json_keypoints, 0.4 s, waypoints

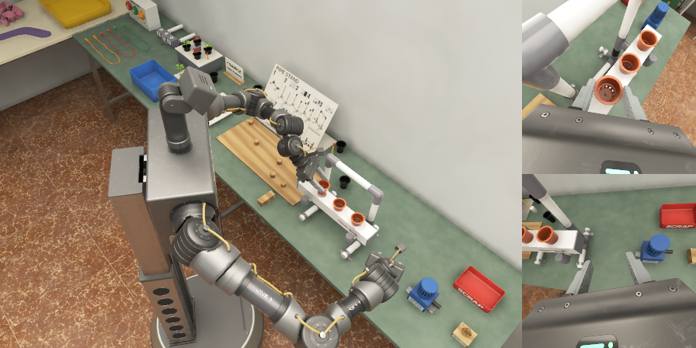R 673 -222 1016, 48 53 -70, 74 -67 0, 60. L 540 140 1007, 59 -35 -73, -51 -86 0, 48. Base. Camera 149 -856 2294, 10 64 -76, 99 -15 0
{"right": {"points": [615.5, -285.5, 1100.9, 643.2, -195.7, 1016.2, 702.4, -249.0, 1016.6]}, "left": {"points": [469.8, 182.2, 1094.2, 522.8, 111.0, 1006.6, 557.9, 169.4, 1006.9]}, "base": [0.0, 0.0, 0.000]}

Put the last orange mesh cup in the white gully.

{"right": {"points": [616.1, -285.5, 1100.5, 643.4, -195.6, 1015.9, 702.8, -248.8, 1016.1]}, "left": {"points": [469.1, 182.5, 1073.8, 522.4, 111.9, 986.3, 556.3, 168.3, 986.2]}}
